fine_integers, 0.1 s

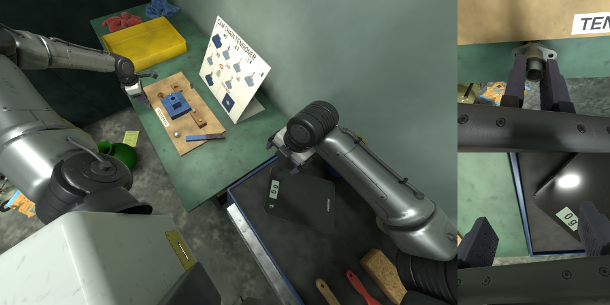R 442 79 200, 0 0 -100, 0 -100 0, 94. L 211 732 60, 0 0 -100, -34 -94 0, 20. Base. Camera 197 46 637, 25 31 -92, 78 -63 0
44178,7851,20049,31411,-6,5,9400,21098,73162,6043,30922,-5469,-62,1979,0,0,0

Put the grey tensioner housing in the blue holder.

44177,7852,20050,31411,-6,5,9400,21177,73097,7143,30929,-5495,-86,1487,2,25,0
